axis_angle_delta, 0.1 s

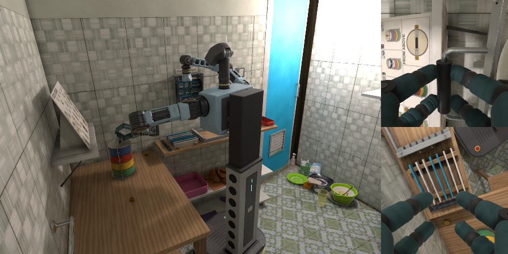R 404 -20 450, 0 0 -100, -80 60 1, 22, tips 19 -19 131, 19 19 131, -19 19 131, -19 -19 131. L 488 483 290, 50 86 9, 4 8 -100, 8, tips 19 12 130, 19 -13 131, -19 -13 131, -19 12 131. Base. Camera -806 987 817, 71 -60 -37, -66 -75 -5

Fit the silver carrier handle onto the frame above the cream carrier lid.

right position: 0.0 0.0 0.0; gripper: 2.2; thumb: 0.0 -0.1 0.0; index: 0.0 0.0 0.0; middle: 0.0 -0.1 0.0; ring: 0.0 0.0 0.0
left position: 0.0 0.0 -0.7; rotation: -0.59 0.79 -0.16 0.1; gripper: 0.0; thumb: 0.0 -2.6 -1.6; index: 0.0 4.1 -3.2; middle: 0.0 4.1 -3.3; ring: 0.0 -4.1 -3.2
base: 0.0 0.0 0.0
